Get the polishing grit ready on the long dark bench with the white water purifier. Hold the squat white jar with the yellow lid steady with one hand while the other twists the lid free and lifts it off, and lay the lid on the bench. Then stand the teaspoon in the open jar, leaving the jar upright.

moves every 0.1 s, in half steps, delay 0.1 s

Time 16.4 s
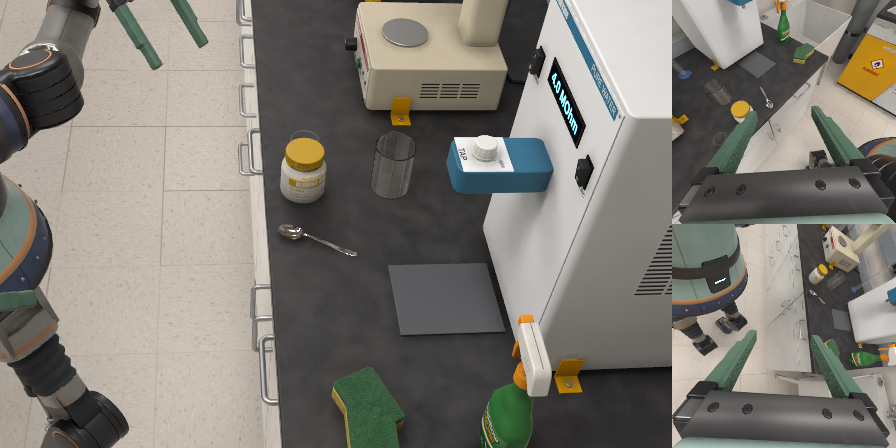C546 R425699399531568567592460498080e352702347 L461703520557563447436493423080e406727581

hold
R505504504502502501500 L504502501501502503500
R514510509504504501500 L509508503505502504500
R529522521508506501500 L520516505512506508500
R544536532514510503500 L532522507518510515500
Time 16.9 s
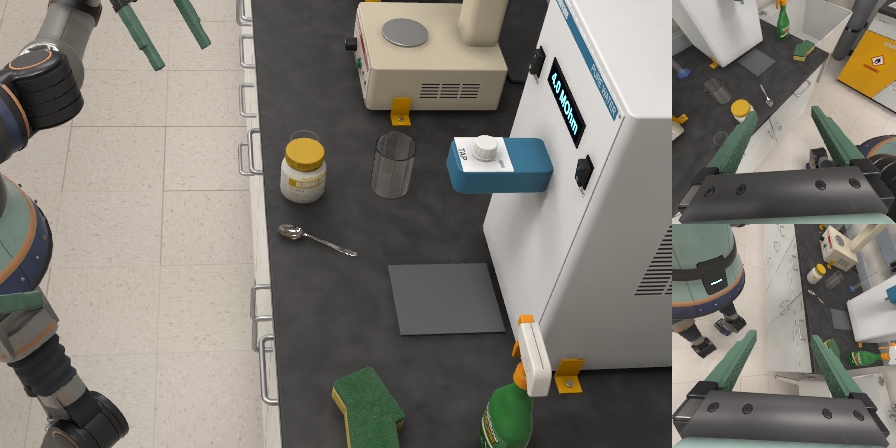C546 R429701402532566568592461494080e354704347 L463704521553567449435494425080e408725582

R554544538516514503500 L539528509522514521500
R558548539518516504500 L543530511523516519500
R558548541518516502500 L545532509524518517500e525446502
R560548540518516502500 L545534509524518517500e513436500
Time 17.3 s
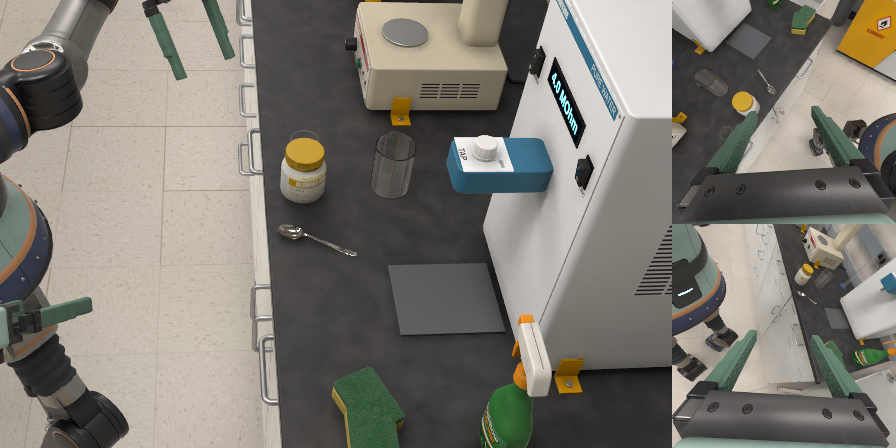C546 R441712410538558572591466479080e359711347 L472711523537582456426497432080e415715583

R558546539518516504500 L545534509524518517500e525438496
R558546539518516504500 L549534511523520514500e534446493
R560546540518514502500 L549536511523522512500e542452489
R560546540518514502500 L551538511523522512500e545454486
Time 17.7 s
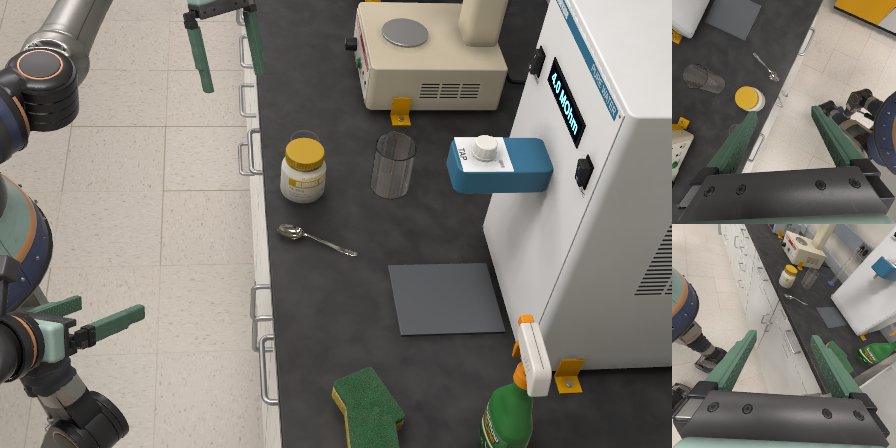C546 R454722419545549575589472465080e365718350 L482719525520592467417498444080e422702581

R560548540518516504500 L554540510523522512500e555466483
R558546539518516504500 L554540510522524510500e556470479
R558546539518516502500 L555542513523524508500e557478477
R560546540518516502500 L557544513523524508500e560482474
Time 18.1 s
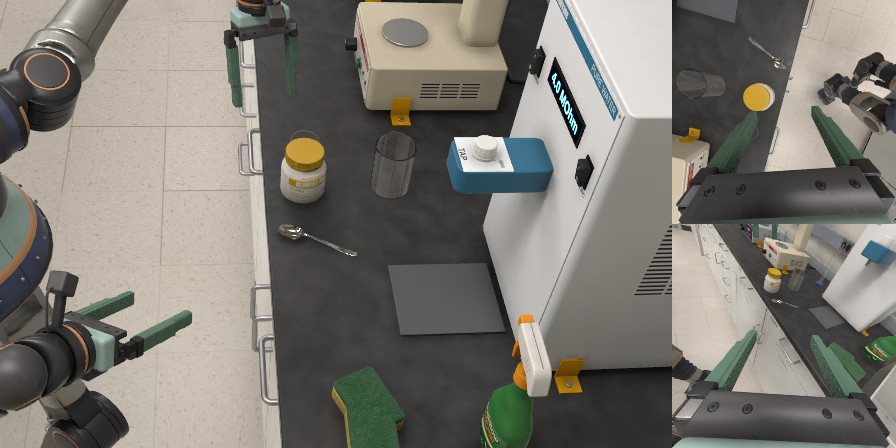C546 R467733428553540575585480451080e373726354 L494728528507598482408499460080e435696577

R560548540518516504500 L557548512523524508500e556484473
R561548538518516504500 L555552513521524505500e554492472
R559548538518516504500 L545552511518520502500e546508478
R560548540518516504500 L532548507513512500500e530516487
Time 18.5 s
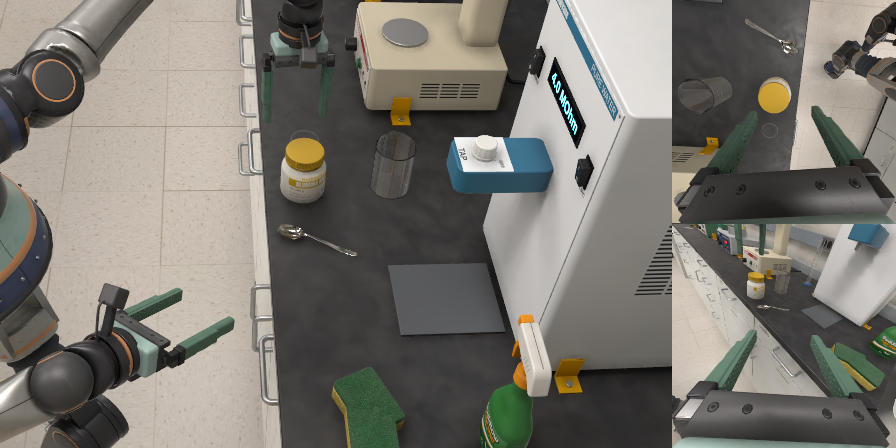C546 R481743436560532574579490440080e381733362 L506739531500600497403499476080e447695571

R558544539516516501500 L518536504506506500500e515508493
R556540539514514503500 L506520502
R549532536512510502500 L500508500500528500500
R539524533506506500500 L500502500500572500500
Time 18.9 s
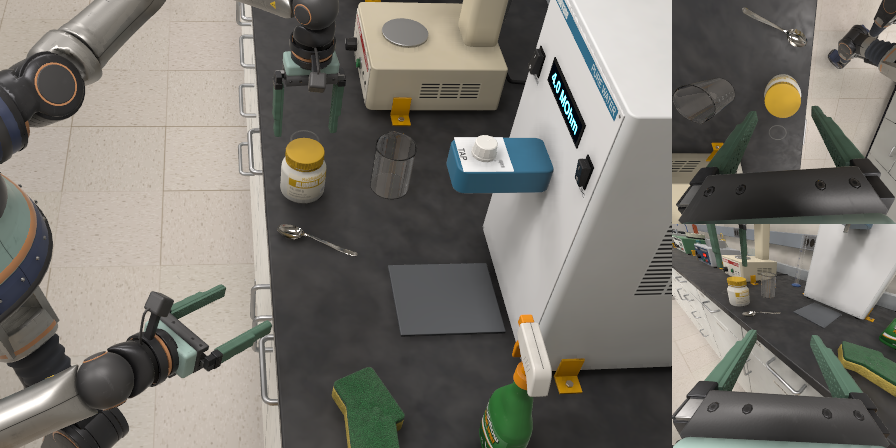C546 R493752445566525571573499432080e389741372 L508745531500600500401500487080e449696570

R526514522502504501500 L500500500500600500500
R513506511 L500500500500608500500
R505500504 L500500500500610500500
L500500500500608500500
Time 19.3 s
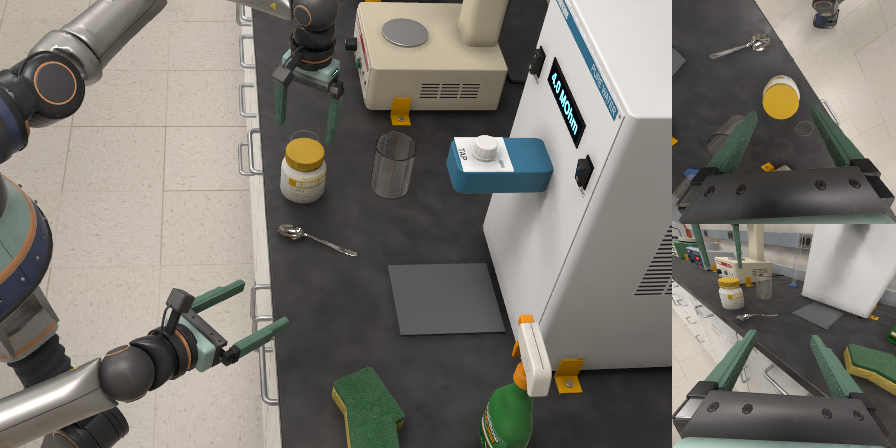C546 R497754448567524570572500430080e392741376 L508745531500600500421500561080e449698570

L500500500500580500500
R500500500 L500500500500538500500
hold
hold
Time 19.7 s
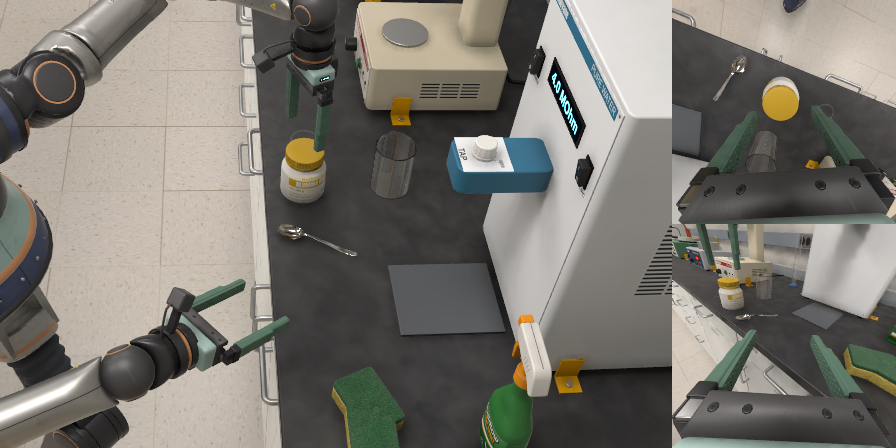C546 R497754448567525570572500430080e392741376 L508745531500600500448500585080e449698570

L500502500500500500500
L501506498500504500500
L501514496500510500500
L502526494500516500500
L503536492500522500500
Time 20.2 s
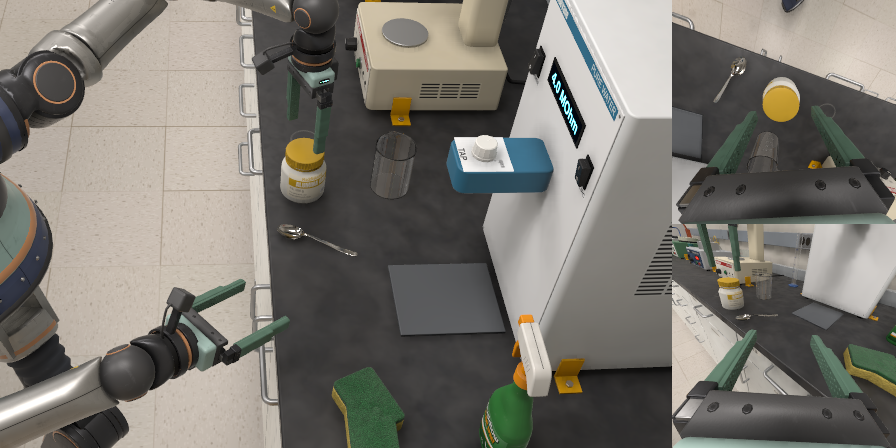C546 R497754448567525570572500430080e392741376 L508747531500600500452500588080e450698570

L502540494500518500500
L501538496500512500500
L503528499
L501516498
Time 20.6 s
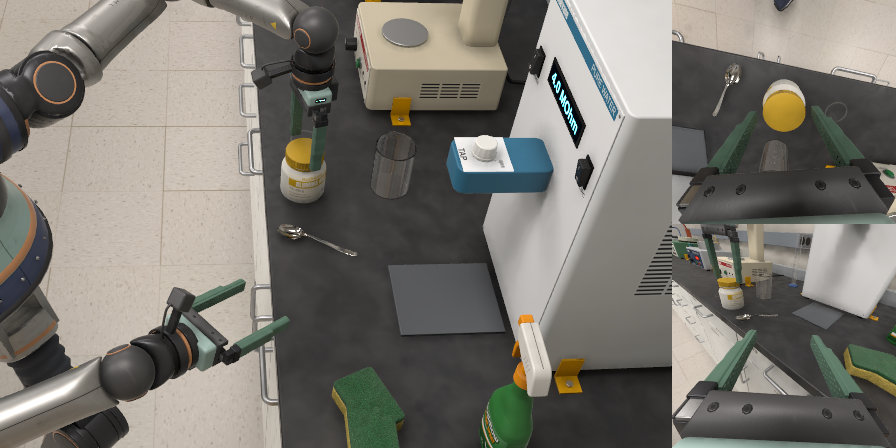C546 R497754448567525570572500430080e392741376 L508755529500600500463500593080e450699570

hold
L500500500
hold
L500500500500500500460
L500500500500500500460
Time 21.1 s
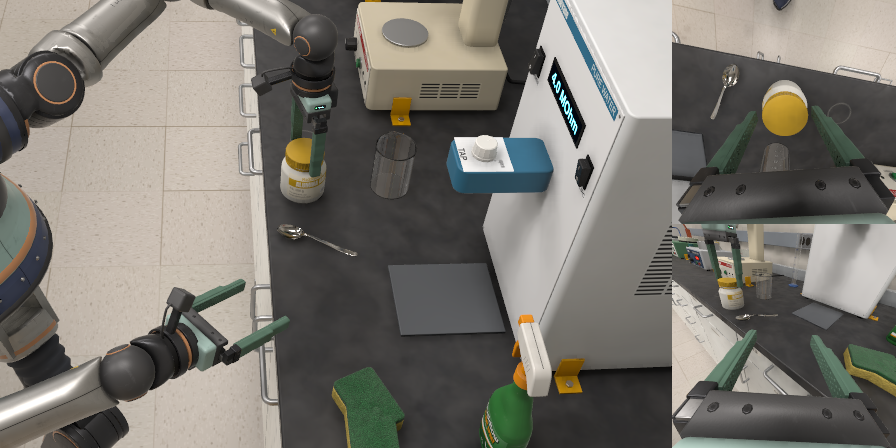C546 R497754448567525570572500430080e392741376 L509757529500600500463500593080e450699570

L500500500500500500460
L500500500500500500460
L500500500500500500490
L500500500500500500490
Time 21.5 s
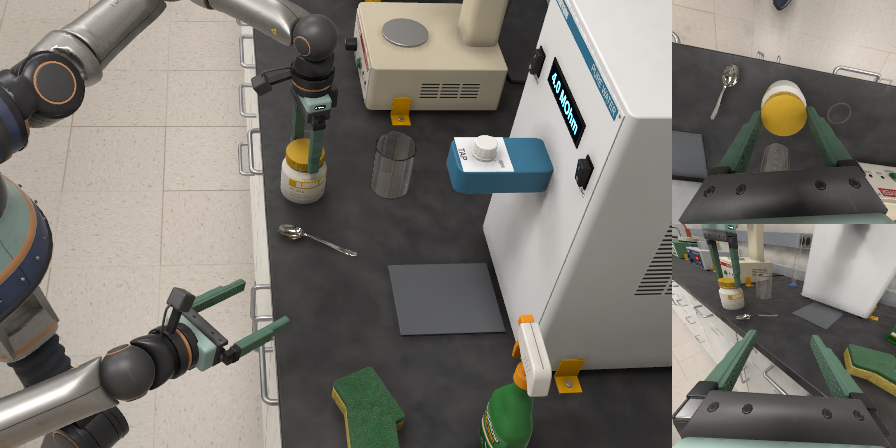C546 R497754448567525570572500430080e392741376 L509757529500600500463500593063e450699570

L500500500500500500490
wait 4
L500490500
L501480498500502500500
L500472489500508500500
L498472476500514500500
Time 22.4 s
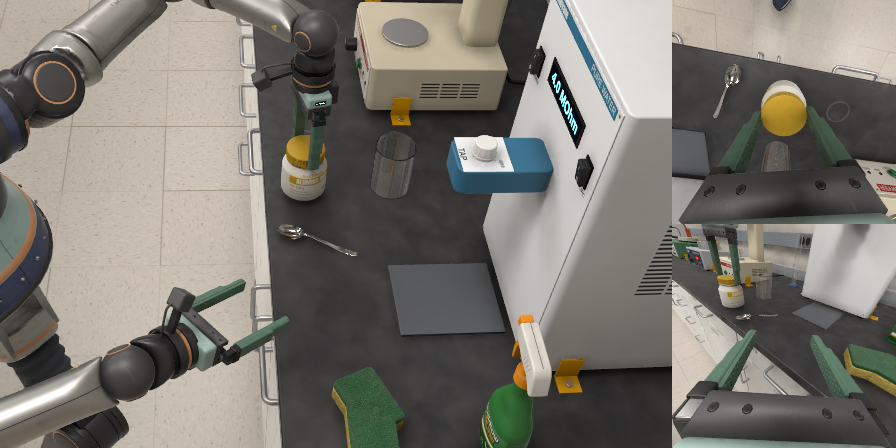C546 R497754448567525570572500430080e392741376 L509753528500600500466500594064e451700570

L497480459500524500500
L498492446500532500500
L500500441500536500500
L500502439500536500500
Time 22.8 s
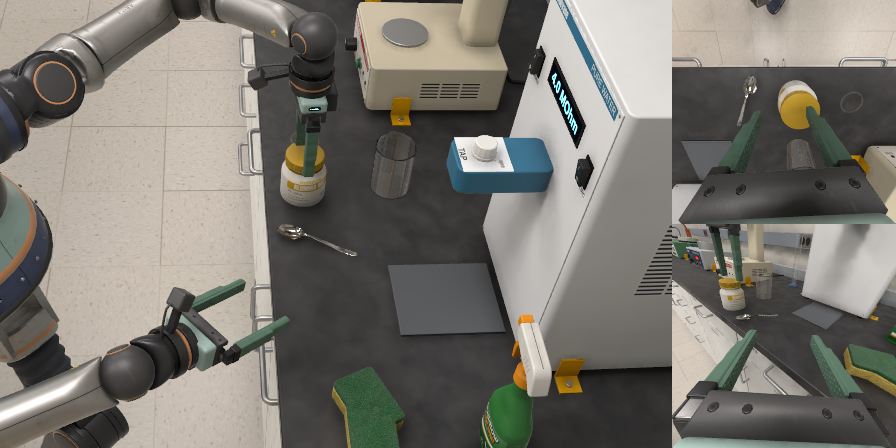C546 R497754448567525570572500430080e392741376 L508750518500600500487500599064e458708566

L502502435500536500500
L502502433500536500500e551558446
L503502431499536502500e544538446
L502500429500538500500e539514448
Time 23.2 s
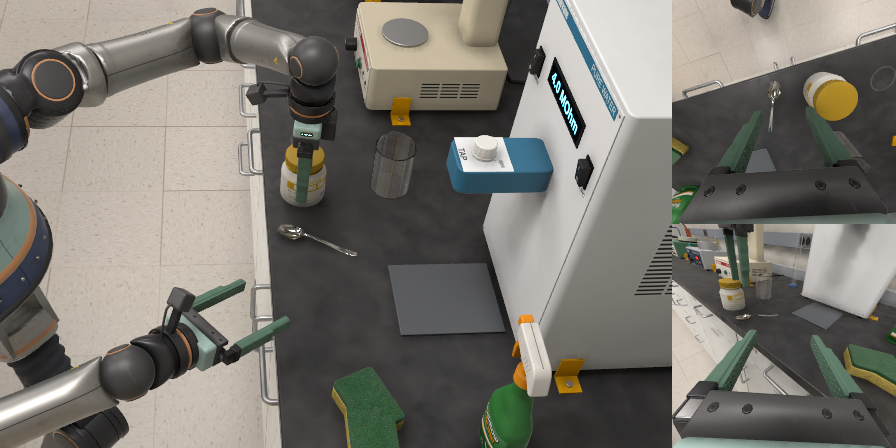C546 R497754448567525570572500430080e392741376 L508751503500600500515500599057e469720554

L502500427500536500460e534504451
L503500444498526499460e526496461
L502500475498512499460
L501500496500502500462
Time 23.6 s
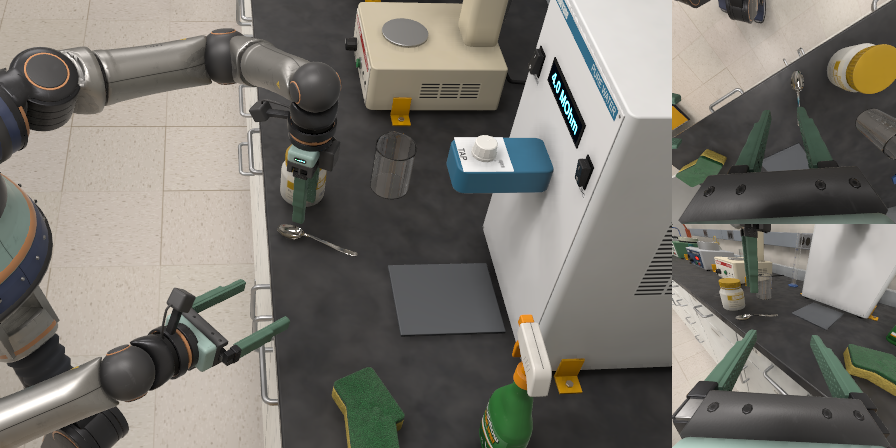C546 R497754448567524570572500430080e392741376 L509750491500600500534500594029e474720547

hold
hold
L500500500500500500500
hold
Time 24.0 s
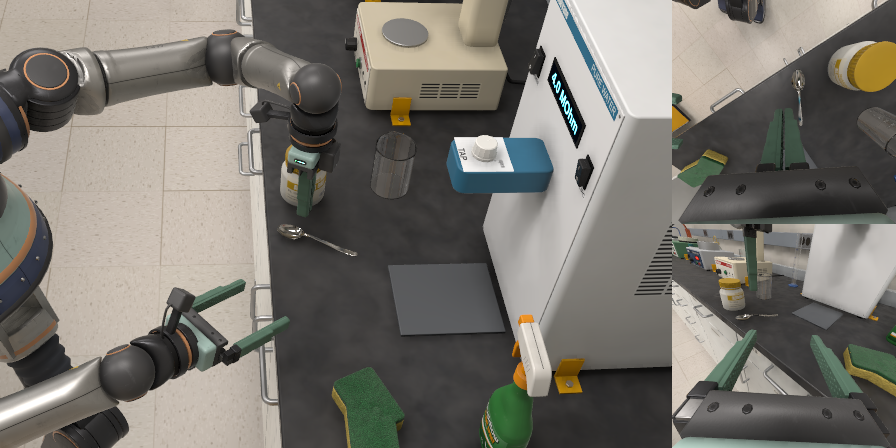C546 R497754448567525570572500430080e392741376 L509750491500600500534500594000e474720546

L501498504500500500540
L500498513500498500540
L499498527500496500540e484486528
L499496546500494500540e475476542
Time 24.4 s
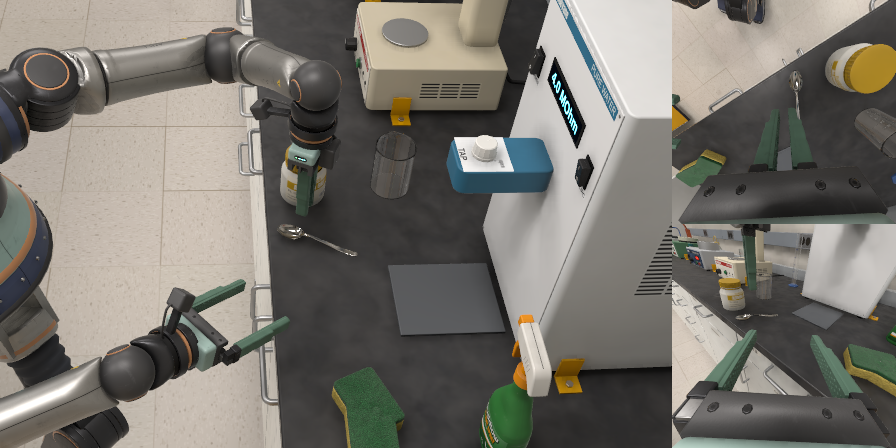C546 R497754448567525570572500430080e392741376 L509750494500600500532500595021e473719549

L499492563500494500540
L497492569500494500540
L498492571500492500540
L498492571500490500532
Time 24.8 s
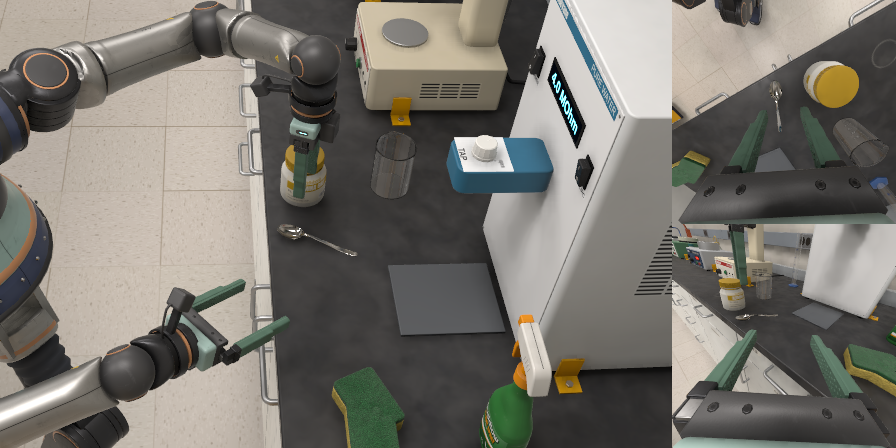C546 R497754448567524570572500430080e392741376 L509748509500600500527500596057e465714560

L498492571500492500500
L500494568500492500500
L499494559500492500500
L498496542
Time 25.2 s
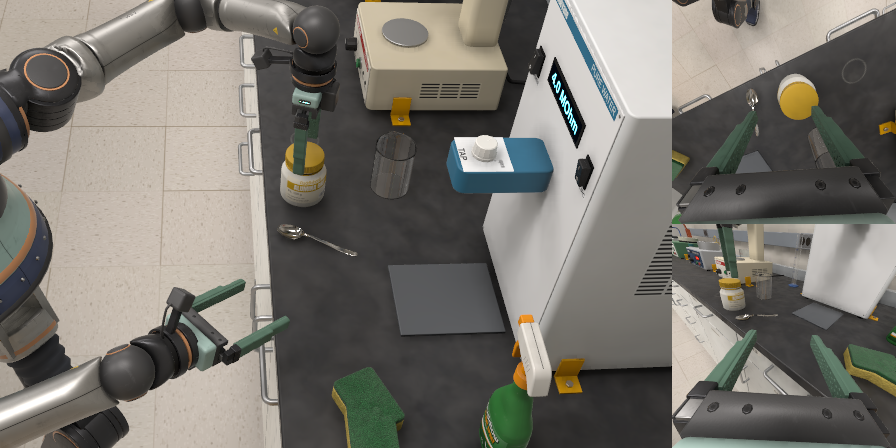C546 R497754448567524570572500430080e392741376 L509747524500600500521500598080e456709567

L500498525500498500500
L500498511
hold
hold
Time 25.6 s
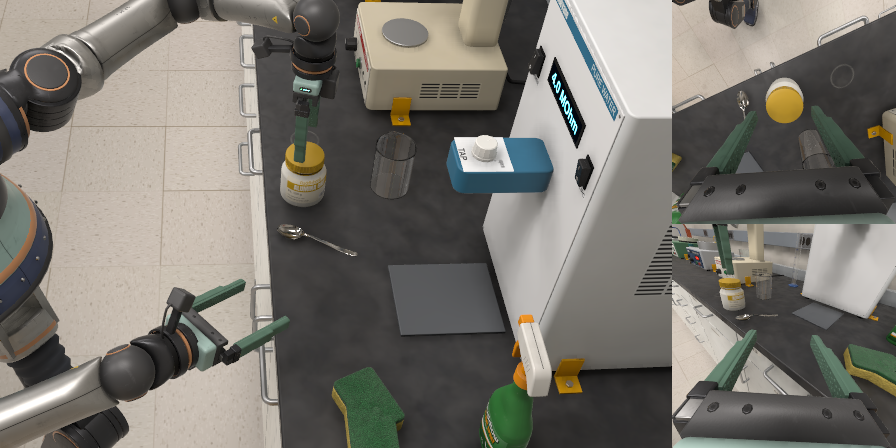C546 R497754448567525570572500430080e392741376 L508747527500600500520500598080e454708569

L500512500
L501524503
L501534504
L501540504
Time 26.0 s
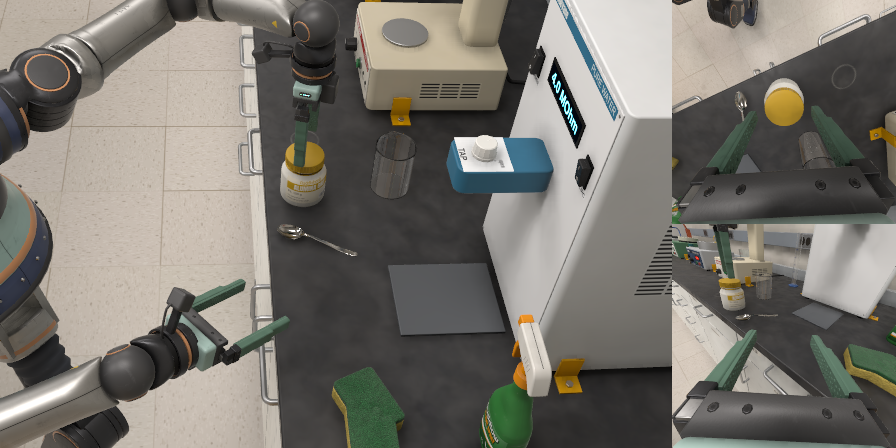C546 R497754448567525570572500430080e392741376 L509751528500600500520500598080e453707570

L501534503
L500520500
L500508500
hold
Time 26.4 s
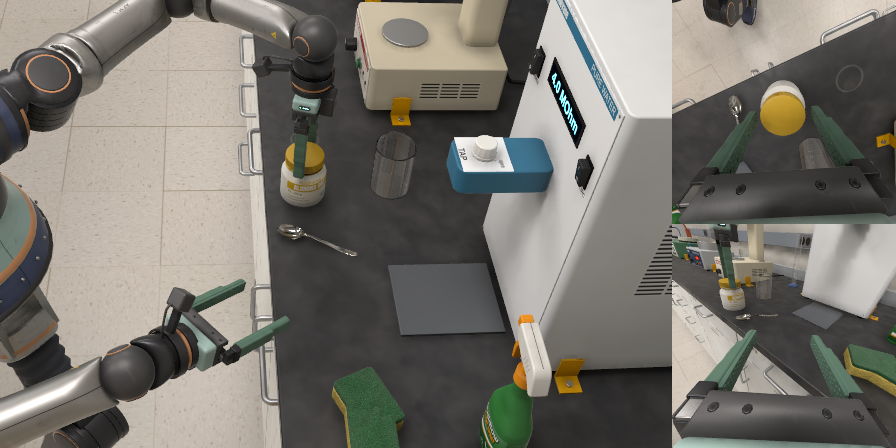C546 R497754448567525570572500430080e392741376 L509756528500600500520500598080e452706570

hold
L500500500500500500460
L500500500500500500460
L500500500500500500460
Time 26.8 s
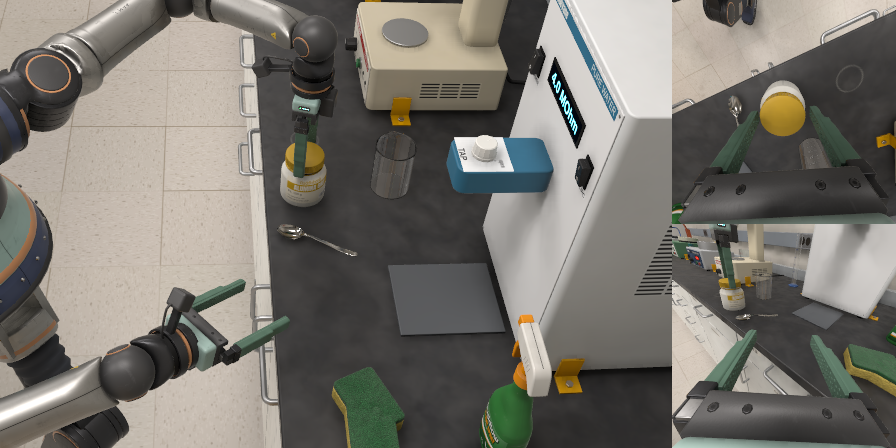C546 R497754448567525570572500430080e392741376 L509756528500600500520500598066e452706570

L500500500500500500460
L500500500500500500490
L500500500500500500490
L500500500500500500490
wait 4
L500490500
L501480496
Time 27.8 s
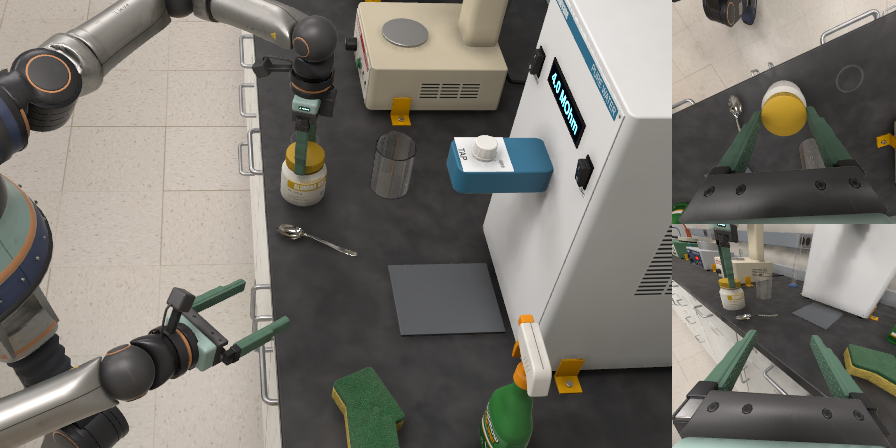C546 R497754448567525570572500430080e392741376 L509756528500600500520500598064e452706570

L500472481500504500500
L501470460500510500500
L500480432500516500500
L501492411500520500500
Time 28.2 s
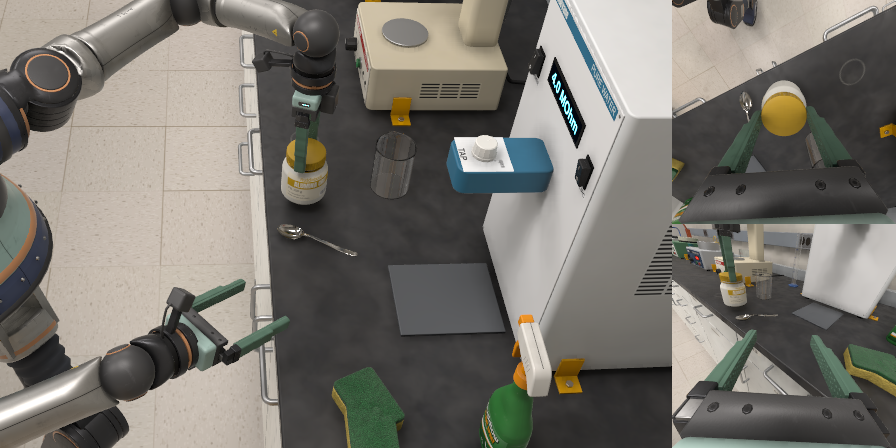C546 R497754448567525570572500430080e392741376 L509750519500600500527500596064e458710566

L501500399500522500500
L502500397500524500500
L501500399500524500500
L502500397500524500500e551512427
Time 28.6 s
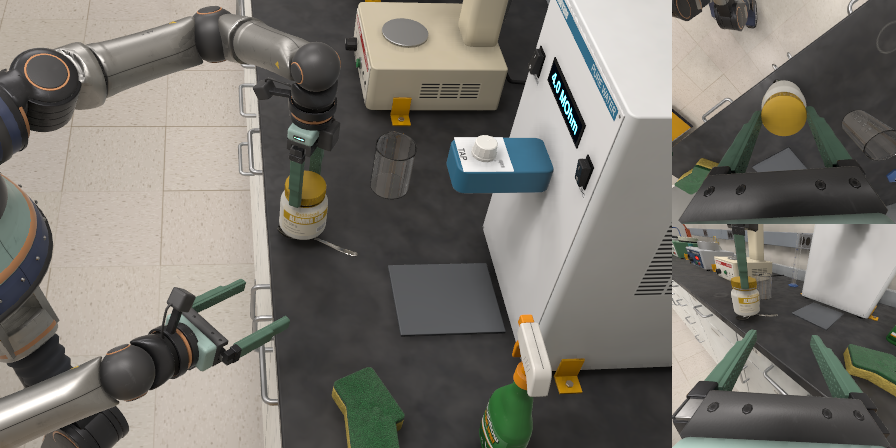C546 R497754448567525570572500430080e392741376 L509750497500600501543499590064e471718551

L502502397500524500500e544490429
L502500397498524499500e536484432
L501500399497524501500e533476431
L501500399497524501500e530470426
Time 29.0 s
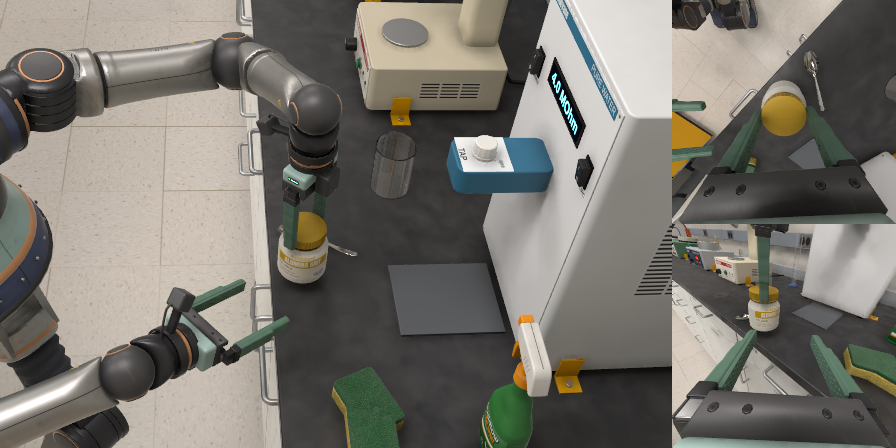C546 R497754448567525570572500430080e392741376 L509750474500600500559500580064e480715535

Re500500500 L501498413500520500500e520468437
L500500432501516498500e511468449
L501498460498508499500
L501498484498504499500
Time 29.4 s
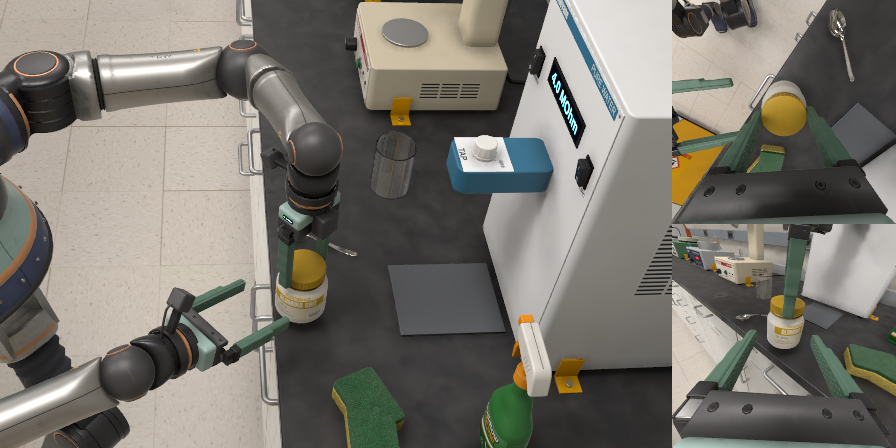C546 R497754448567525570572500430080e392742376 L509750460500600501568499573064e483709524

L499498496
hold
L500500500
hold
hold
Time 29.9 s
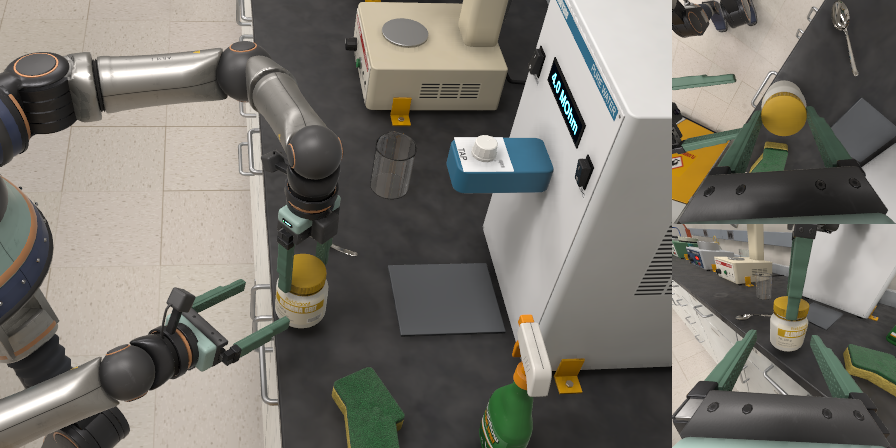C546 R497754448567525570572500430080e392742376 L509750459500600500569499572064e483709523

R508506503
R519514507
R532524518
R541528527
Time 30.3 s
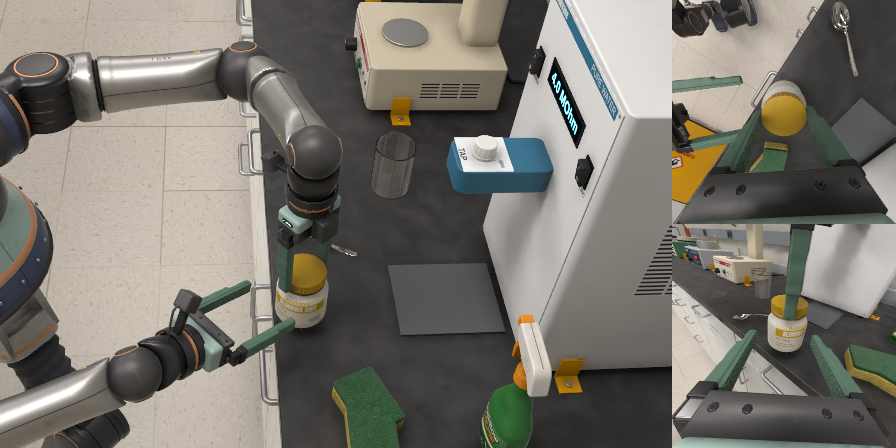C546 R501757450567525570572500431080e395744381 L509750459500600500569499572064e483709523

R545524535
R542518538
R538514537
R531510532
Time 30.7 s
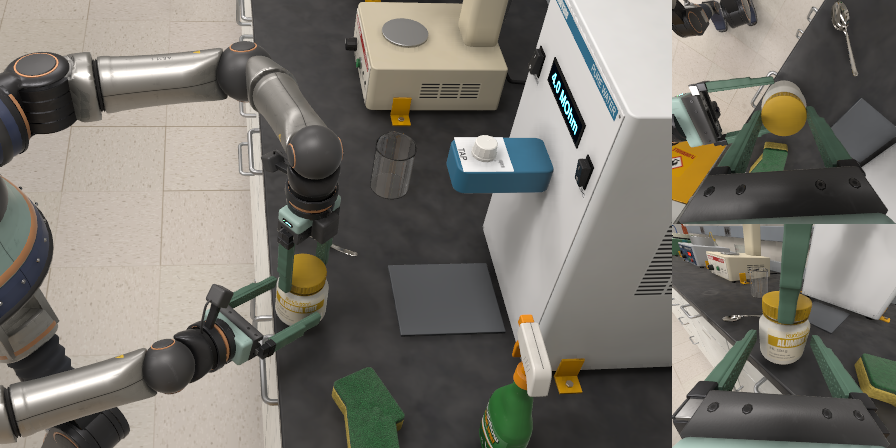C546 R510761458567524570572500431080e401745395 L509750459500600500569499572064e483709523

R522508522
R512506513
hold
hold
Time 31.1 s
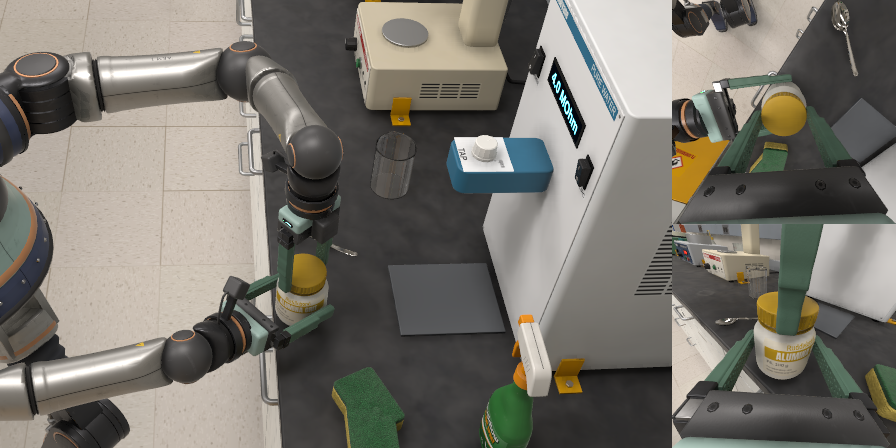C546 R513763461567525570572500431080e404744401 L509750459500600500569499572064e483709523

R500498500500500500460
R500498500500500500460
R500500500500500500460
R501500498500500500490
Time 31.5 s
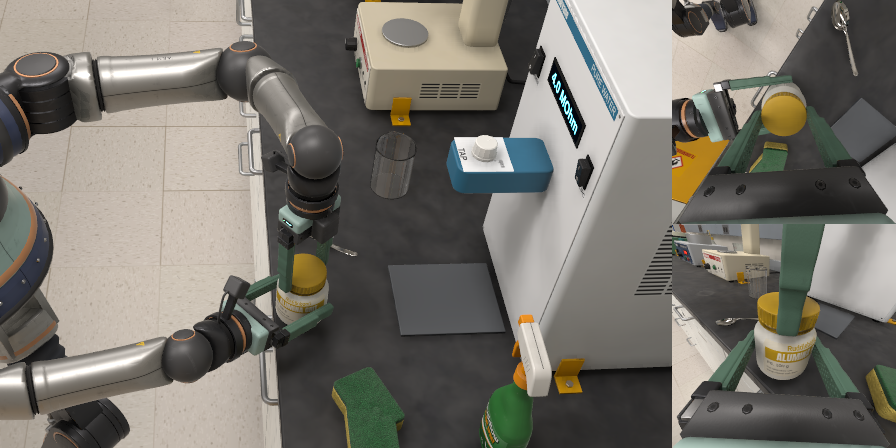C546 R513763462567525570572500431074e404744401 L509750459501600500569499572064e483709523

R500500500500500500490
R500500500500500500490
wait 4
L500500500500488500500
L500500500500474500500
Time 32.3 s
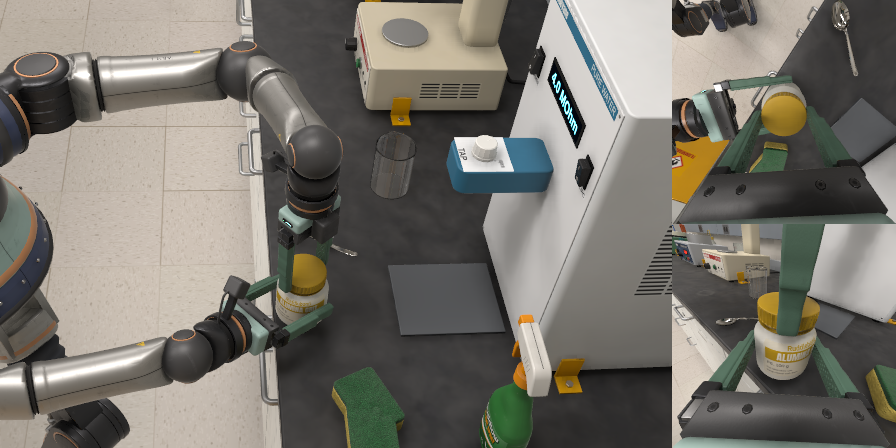C546 R513763462566525571573500432074e404744401 L509750459500600500568500574064e483709523

L502500501500452500500
L502500501500432500500
L502500501500410500500
L500500500502398501500
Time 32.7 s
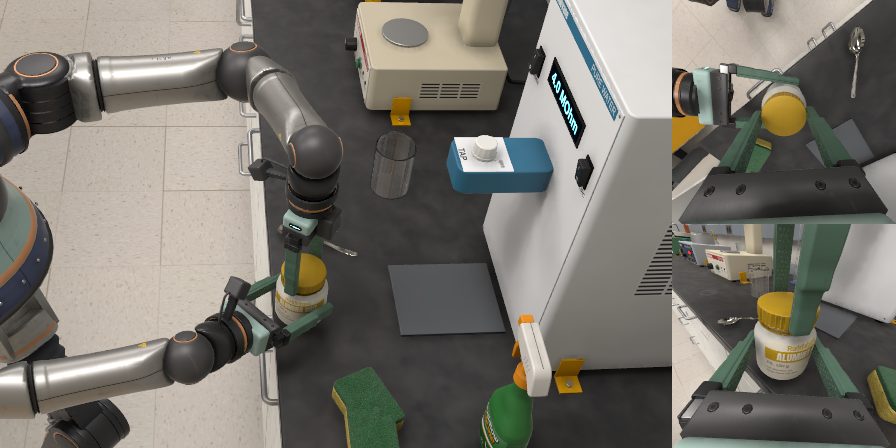C546 R513763462566525571573500432074e404744401 L509750459500600500527500596064e483709523

L500500500502394501500
L500498500502394501500
L499498502502394501500
L499500502502394501500
